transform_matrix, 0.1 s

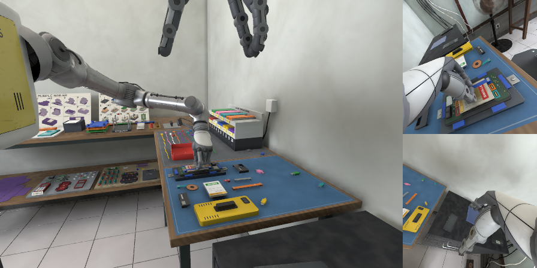R 515 -67 408, 0 0 -100, 100 0 0, 104, tips 9 -10 133, 25 112 135, 7 113 135, -11 113 131. L 502 372 28, -13 -7 -99, -25 97 -4, 0, tips 18 -42 123, 19 -59 125, 7 -48 70, -11 -45 62. Base. Camera 491 -381 364, 4 97 -25, 100 -4 -2
right matrix: 0.000 1.000 -0.003 0.515 1.000 0.000 -0.003 -0.067 -0.003 -0.003 -1.000 0.408; gripper: 0.104; thumb: 0.009 -0.010 0.133; index: 0.025 0.112 0.135; middle: 0.007 0.113 0.135; ring: -0.011 0.113 0.131
left matrix: -0.961 -0.247 -0.128 0.502 -0.239 0.968 -0.069 0.372 0.141 -0.036 -0.989 0.028; gripper: 0.000; thumb: 0.018 -0.042 0.123; index: 0.019 -0.059 0.125; middle: 0.007 -0.048 0.070; ring: -0.011 -0.045 0.062
base: 0.000 0.000 0.000

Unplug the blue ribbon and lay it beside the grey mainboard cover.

right matrix: 0.000 1.000 -0.001 0.514 1.000 0.000 -0.002 -0.068 -0.002 -0.001 -1.000 0.409
left matrix: -0.961 -0.247 -0.125 0.502 -0.240 0.968 -0.069 0.371 0.139 -0.036 -0.990 0.037; thumb: 0.019 -0.049 0.120; index: 0.020 -0.053 0.121
